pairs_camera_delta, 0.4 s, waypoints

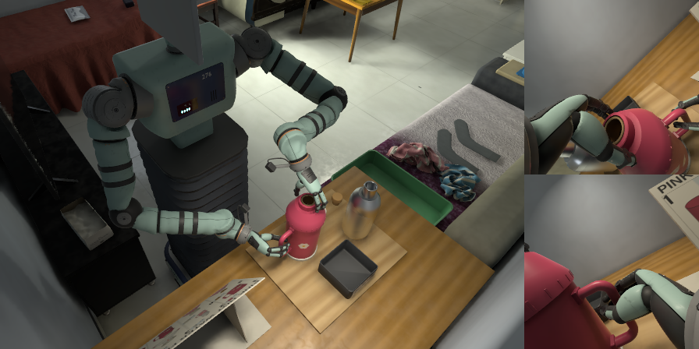R 72 213 1135, 92 -2 38, 27 73 -63, 5, tips 13 30 105, 18 48 106, 3 48 105. L 133 78 1074, -2 65 76, -73 -53 43, 68, tips 13 1 104, 18 -79 105, 3 -80 105. Base. Camera 1924, 2 -66 -75

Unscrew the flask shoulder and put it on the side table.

R: position x=+0 y=+0 z=+0 grip=-1 thumb thumb_x=+0 thumb_y=+1 thumb_z=+0 index index_x=+0 index_y=+0 index_z=+0 middle middle_x=+0 middle_y=-1 middle_z=+0 | L: position x=+1 y=+0 z=+0 rotation rx=-0.9 ry=+31.8 rz=+37.0 grip=-1 thumb thumb_x=+0 thumb_y=+0 thumb_z=+0 index index_x=+0 index_y=+0 index_z=+0 middle middle_x=+0 middle_y=+0 middle_z=+0 | base forward=+0 left=+0 turn_left=+0.0
